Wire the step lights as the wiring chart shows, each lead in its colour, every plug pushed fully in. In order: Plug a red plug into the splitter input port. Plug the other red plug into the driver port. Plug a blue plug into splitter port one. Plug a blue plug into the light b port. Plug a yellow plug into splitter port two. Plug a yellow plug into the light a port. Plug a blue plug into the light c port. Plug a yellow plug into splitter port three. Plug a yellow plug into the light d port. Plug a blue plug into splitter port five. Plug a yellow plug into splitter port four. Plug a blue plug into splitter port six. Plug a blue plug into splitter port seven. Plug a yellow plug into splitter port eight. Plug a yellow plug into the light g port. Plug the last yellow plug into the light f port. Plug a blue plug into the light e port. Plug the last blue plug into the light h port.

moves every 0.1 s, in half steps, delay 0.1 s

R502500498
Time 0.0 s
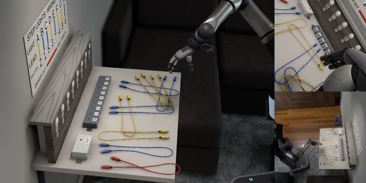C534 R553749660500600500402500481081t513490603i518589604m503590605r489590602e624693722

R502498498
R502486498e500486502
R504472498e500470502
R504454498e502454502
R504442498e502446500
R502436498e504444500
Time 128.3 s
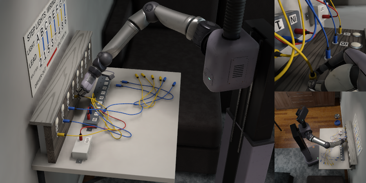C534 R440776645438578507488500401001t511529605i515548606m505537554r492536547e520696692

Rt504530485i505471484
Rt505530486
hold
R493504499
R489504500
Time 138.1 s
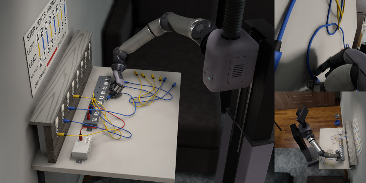C534 R474799683444578473557513419004t513527604i513551605m505536562r492534555e541715708

Rt500505500i501494500
Rt500505500i501494500
Rt500505500i501493499
Ri501497499
Rt500506498i501491497m500500499
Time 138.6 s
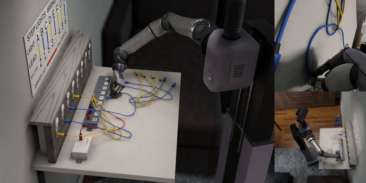C534 R474799682443578473557513419000t513532605i513548607m506536563r492534556e542716708

R499510503502500499500t501509497i502487496m500500498r500500498
Rm500500497
Rm500500497r500500497
Rm500500497
Rr500500498
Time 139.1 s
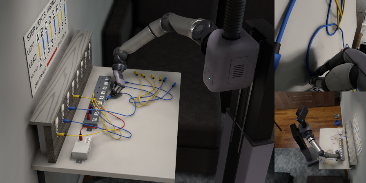C534 R475799682443578473557513419000t513534605i513547606m506537560r492534553e542716708

Rm500500498r500500498
Rr500501498
hold
R508510503
R523510507499502498500e518494512
R538508512493506494500e531494517
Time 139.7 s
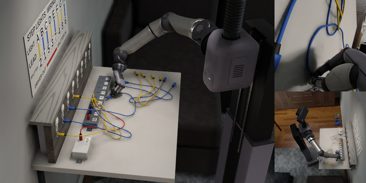C534 R475799683443578473557513419000t513534605i513546606m506537557r492535550e542716708

R550508513486512489500e539496518
R553506512483514486500e536498517
R550504509485512487500e535496515
R537504505490508491500e527496512
hold
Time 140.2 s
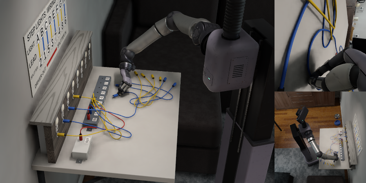C534 R484799685446579470551501414000t513533605i514545606m506537557r492535550e548715712

hold
hold
hold
hold
hold
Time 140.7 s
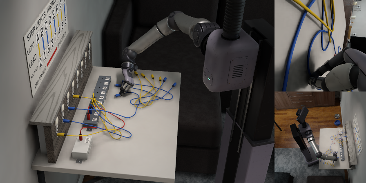C534 R486799686447579469550500413000t513533605i514545606m506537557r492535550e550715713

Rt500504498i501494498m500500501r500500501
R501502497t500495499i500504499m500500503r500499503
Rt500488500i499513500m500500505r500499504
Rt500488500i499514499r500499504
Ri499514499
Ri499509499
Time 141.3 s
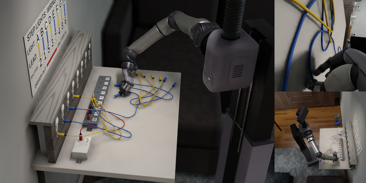C534 R486799686447579469550499413009t513524605i513554605m506536561r492534554e550715713

R499500498i500503500
Ri500499501
Ri500497501
R499498498
R498494495500502500500
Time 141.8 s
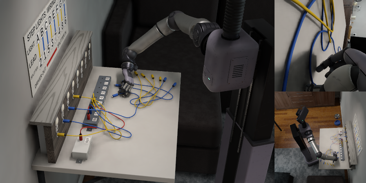C534 R486799686447579469550499413016t512520605i512560605m506537562r492534555e550715713

R494490492497506499500
R490490487495508498500
R486492484495510498500
R486496484495510498500
R490500487497508497500
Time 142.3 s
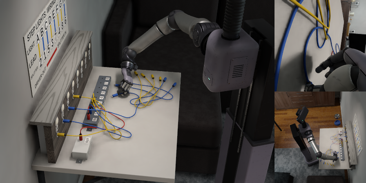C534 R485797684447579470546497411016t512519605i512559606m506537562r492534555e550714713

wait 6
R500500500
hold
hold
hold
R496502500498496501500e492498497
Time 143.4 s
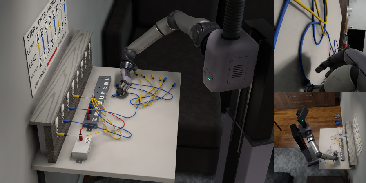C534 R483797683447579470543495410016t512519605i512559606m506537562r492534555e550715713

R490502502498490501500
R484502503498484501500
R484504503500482500500
R486508502500482500500
R488510503500486500500
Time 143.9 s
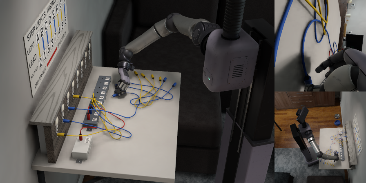C534 R481797683449578465550494413016t512519605i512559606m506537562r492534555e548718711

R492512501
R496512500
R499512498
R500512500
hold
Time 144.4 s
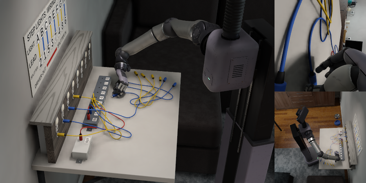C534 R480799684451578462555494417016t512519605i512559606m506537562r492534555e545722708

R499508498
R499508498t502500500
hold
Rt502504500i500494500
hold
R500506496i500494500
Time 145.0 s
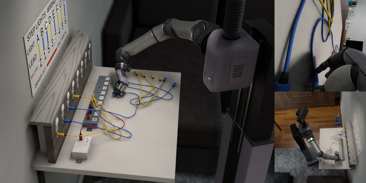C534 R480799684450578463555495417013t510521604i512556606m506537562r492534555e545723708

Rt503505500i501494500
Ri501493500
Rt502505500i501493499
Rt502505500i501492499
Ri501491499
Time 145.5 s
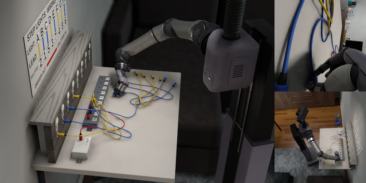C534 R480799684451578462555494417005t511526604i513550606m506537562r492534555e545723708

Rt502501500i501496499
Rt502505498i501493497
Rt503509497i502489495m500500498r500500498
Rt503513496i502488495m500500497
Ri502489495r500500497
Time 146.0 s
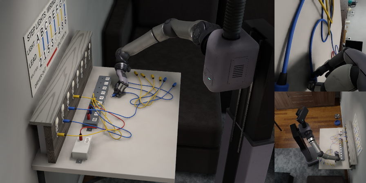C534 R480799684451578462555494417003t511527604i513547606m506537561r492534554e545723708

Rt502514497i502486495m500500497
Rt502513497r500500498
hold
Ri503485494m500500497r500500498
hold
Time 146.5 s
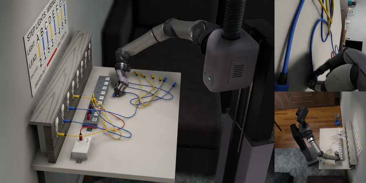C534 R480799684451578462555494417002t511528605i513548606m506537557r492534551e545723708

R499504498r500500498
R499486498502500499500m500500498r500500498
R499460498504502498500
R497420497506512493500t502511497i501487496m500501498r500501498
R495388493510522487500t502508498i500491497r500501499
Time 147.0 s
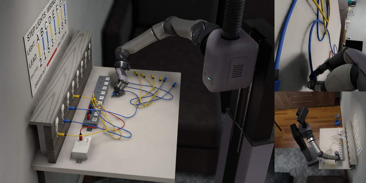C534 R479795684451579463554495416002t511528605i515548606m506537554r492534549e546721709

R491372491514538476500t502506498i500492498m500500501r500502500
R486370489516554467500t502508498r500501501
R477386488514568457500t502508498m500500502
R471408489511576451500t501509498i501491497r500500501
R466436491505582447500t501510497i502489496
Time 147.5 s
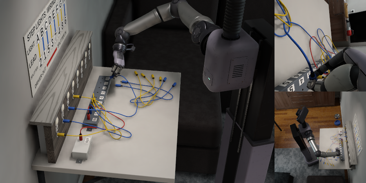C534 R477771683461591487522496403003t512527605i513548607m506537555r492536549e552700715

R464460492500584445500t501511497i502488496m500500499r500500499
R462480493493586444500t501510497i502490497
R460494494487586445500t501507498i501492498
R461504495481586447500m500500501r500500501
R462512497474586450500e471530489
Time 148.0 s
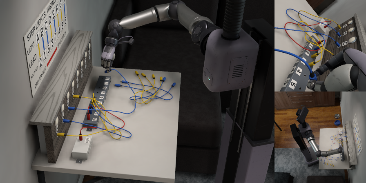C534 R470764682497600498461497408003t512527605i513548607m506537554r492536548e549703714

R465518500466584454500e478518490
R468524501462584458500t501508498m500500501e485512491
R470530502456584465500e491516495
R472536501452584471500e500510500
R475542502448584477500t502510497i502490496e510510502
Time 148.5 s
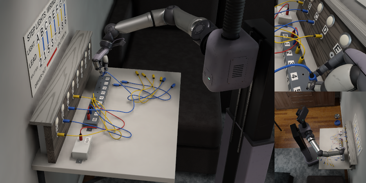C534 R463768681519592466414499448003t511527605i513548607m506537556r492536549e545708711

R477548502446582482500t502511497i502489496m500500499
R479558503449578489500t502512497i502489496m500500498r500500499
R484564503455570496500t502511497i501490497
R491564504467554499500t502510497i501491497
R496558502478536499500t503511497i502490496
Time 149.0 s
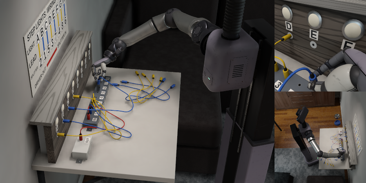C534 R458778680498571429400499502003t511527605i513547606m506537554r492536548e546712712

R498538501487520501500t502507498i501492497
R500520500t503508498i501493498m500500501r500500501
Rm500500502
hold
hold
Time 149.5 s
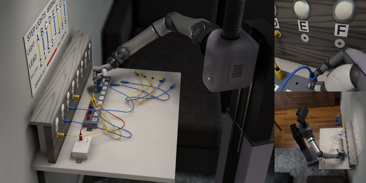C534 R457784681489565425401500515003t511527605i513548606m506537555r492536549e547716711

hold
R499504494
R498506490
R498510490
R498514495
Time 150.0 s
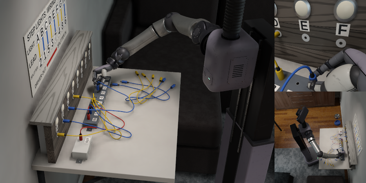C534 R457785680489565425401500515003t512527605i513548606m506537556r492536549e546716711

R499514498
R500510500
R501506502
R502504504
hold
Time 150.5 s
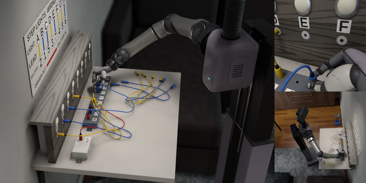C534 R457786680489565425401499515003t512527605i513548606m506537556r492536549e546718710

R500504504
hold
hold
Rt500508498r500499501
hold
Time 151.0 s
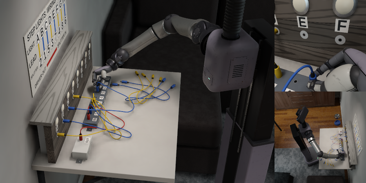C534 R457787681489565425401499514003t512527605i513548606m506537556r492536549e546718710

hold
R501502497
R503504497i502491497
R504506498
R502510499
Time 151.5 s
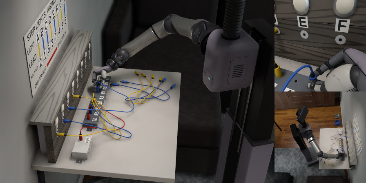C534 R457787681489565425401499514003t512527605i514547606m506537556r492535550e546718710

R502510499t501510497i501491497r500501499
R501512497t501512497i501490497m500500499
Rt501513496i501489496m500500498r500501498
Rt501514496i501487495
Rt501515495i501485494m500500498r500501498
